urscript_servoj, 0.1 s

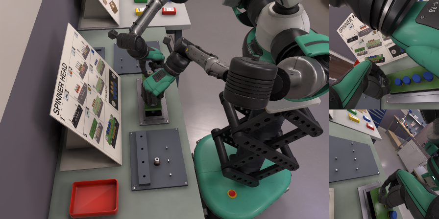R joints 107 12 -105 73 112 -116 -164, 472 -77 79, 0 0 -100, -72 -69 0, 12, tips 15 27 125, 15 65 126, 6 43 74, -10 40 66, -22 39 60. L joints 127 32 -120 123 66 -77 113, 471 80 80, 2 0 -100, -95 -32 -2, 12, tips 15 -28 124, 15 -66 126, 6 -44 74, -10 -40 66, -21 -39 60. Torso joints 221. Base. Camera 522 783 808, -9 -67 -74, -99 11 2
servoj([1.8760, 0.2178, -1.8317, 1.2796, 1.9531, -2.0199, -2.8537]) # right
rq_move(224) # right
set_thumb([0.015, 0.027, 0.125]) # right
set_index([0.015, 0.065, 0.126]) # right
set_middle([0.006, 0.043, 0.074]) # right
set_ring([-0.010, 0.040, 0.066]) # right
set_little([-0.022, 0.039, 0.060]) # right
servoj([2.2220, 0.5592, -2.0957, 2.1426, 1.1444, -1.3486, 1.9683]) # left
rq_move(223) # left
set_thumb([0.015, -0.028, 0.124]) # left
set_index([0.015, -0.066, 0.126]) # left
set_middle([0.006, -0.044, 0.074]) # left
set_ring([-0.010, -0.040, 0.066]) # left
set_little([-0.021, -0.039, 0.060]) # left
set_torso([0.221])
set_base([0.000, 0.000, 0.0000])

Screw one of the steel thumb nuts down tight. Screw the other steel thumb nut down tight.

servoj([1.8713, 0.2173, -1.8338, 1.2548, 1.9842, -2.0134, -2.8048]) # right
rq_move(255) # right
set_thumb([0.015, 0.033, 0.123]) # right
set_index([0.015, 0.059, 0.124]) # right
set_middle([0.006, 0.044, 0.074]) # right
set_ring([-0.010, 0.040, 0.065]) # right
servoj([2.2261, 0.5870, -2.1019, 2.1611, 1.1199, -1.3076, 1.9099]) # left
rq_move(232) # left
set_thumb([0.015, -0.031, 0.123]) # left
set_index([0.015, -0.061, 0.124]) # left
set_little([-0.021, -0.039, 0.059]) # left
set_base([0.000, 0.000, 0.0002])
